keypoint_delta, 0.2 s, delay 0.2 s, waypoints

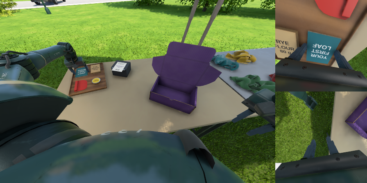R 354 303 116, 0 100 0, -40 0 92, 36. L -450 444 601, -8 98 20, -95 -1 -32, 90. Base. Head 26 49. Camera 466, 0 75 66, 100 0 0

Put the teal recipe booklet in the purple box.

R500500501 L520443493503499501495499499 B500500500
